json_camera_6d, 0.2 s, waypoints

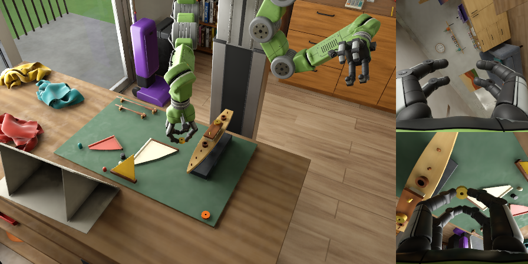R -61 13 1123, -3 69 72, -97 15 -18, 17, tips 19 -16 146, 18 16 146, -18 5 142, -18 -5 142. L 440 -175 912, -46 68 -58, 47 74 49, 46, tips 18 31 131, 18 -31 131, -18 -31 131, -18 31 131. Base. Camera 935, 1 -72 -69
{"right": {"position": [-0.061, 0.013, 1.123], "rotation": [0.230, 0.710, -0.665, -0.973, 0.146, -0.180], "gripper": 0.017, "thumb": [0.019, -0.016, 0.146], "index": [0.018, 0.016, 0.146], "middle": [-0.018, 0.005, 0.142], "ring": [-0.018, -0.005, 0.142]}, "left": {"position": [0.440, -0.175, 0.912], "rotation": [-0.756, 0.050, 0.652, 0.470, 0.735, 0.488], "gripper": 0.046, "thumb": [0.018, 0.031, 0.131], "index": [0.018, -0.031, 0.131], "middle": [-0.018, -0.031, 0.131], "ring": [-0.018, 0.031, 0.131]}, "base": [0.000, 0.000, 0.000]}

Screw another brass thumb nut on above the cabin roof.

{"right": {"position": [-0.017, -0.019, 1.115], "rotation": [0.390, 0.686, -0.614, -0.920, 0.263, -0.290], "gripper": 0.002, "thumb": [0.018, 0.003, 0.137], "index": [0.018, -0.012, 0.132], "middle": [-0.018, -0.010, 0.133], "ring": [-0.018, 0.011, 0.133]}, "left": {"position": [0.440, -0.175, 0.912], "rotation": [-0.757, 0.050, 0.652, 0.470, 0.735, 0.489], "gripper": 0.046, "thumb": [0.018, 0.031, 0.131], "index": [0.018, -0.031, 0.131], "middle": [-0.018, -0.030, 0.131], "ring": [-0.018, 0.031, 0.131]}, "base": [0.000, 0.000, 0.000]}
